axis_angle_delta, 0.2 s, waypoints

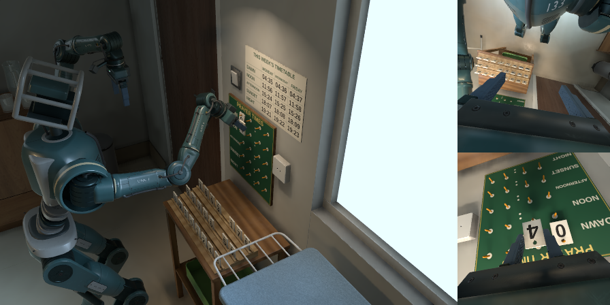R 705 -121 1095, 71 -2 -71, 4 100 0, 39. L 285 47 1265, 0 0 -100, 0 100 0, 110. Camera -59 -1370 1930, 41 73 -55, 86 -50 -2

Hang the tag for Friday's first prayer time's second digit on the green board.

right position: 0.7 0.1 0.3; rotation: 0.16 -0.96 -0.25 0.4; gripper: 3.0
left position: 0.0 0.0 0.0
